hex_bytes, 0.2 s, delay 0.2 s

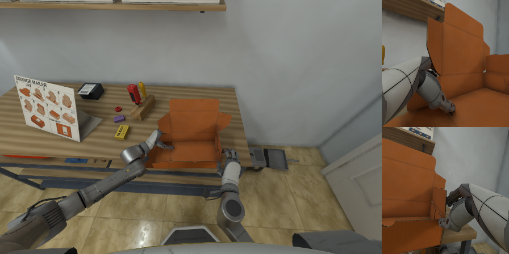R 138 614 322, -15 66 74, 47 -61 64, 42, tips 15 31 133, 23 86 137, 7 93 135, -11 100 132. L -93 656 471, 81 53 25, -13 58 -80, 95, tips 11 -2 135, 25 -115 134, 7 -113 135, -11 -113 131. Base. Head -3 50. Camera 1505, 0 76 64, 100 0 0

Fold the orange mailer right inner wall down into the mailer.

83F81D8468D384A6A56A47EC77980280985E7FA80084C801800850800800800800800800800000800800800800800800800800800800800800800800800800800
